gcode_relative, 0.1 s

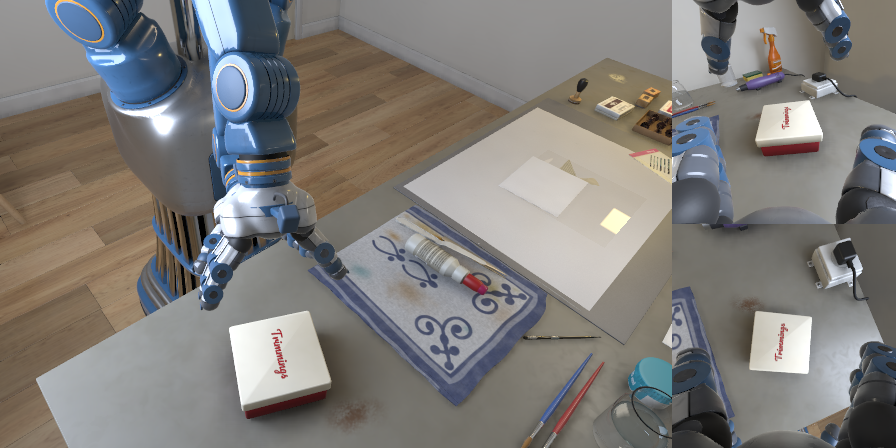R 583 -232 178, 44 -24 -87, -40 -92 5, 115, tips 0 -79 111, 15 77 113, -15 77 113. L 493 -192 119, 89 -42 -18, -44 -90 -7, 115, tips 0 81 110, 15 -75 115, -15 -75 115. Camera 855 -430 593, -49 53 -69, 68 73 8

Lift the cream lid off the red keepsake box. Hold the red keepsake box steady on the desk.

T1 G91 G1 X0.2 Y0.1 Z-9.7
T2 G91 G1 X0.2 Y-0.1 Z-10.1
